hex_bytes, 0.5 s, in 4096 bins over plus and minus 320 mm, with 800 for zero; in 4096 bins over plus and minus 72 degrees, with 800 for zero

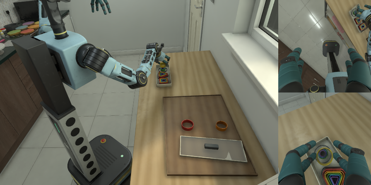R 114 695 1275, 36 77 53, 83 0 -56, 42, tips 19 -29 131, 19 29 131, -19 29 131, -19 -29 131. L -282 298 1315, 0 100 0, 73 0 -68, 112, tips 19 66 131, 19 -66 131, -19 -66 131, -19 66 131. Base. Camera 775, -6 60 79, 99 10 0

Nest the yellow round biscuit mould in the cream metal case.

7EA7F982D8008008009F58008008008008008008008008008008097FF7FE8007FF800800800000800800800800800800800800800800800800800800800
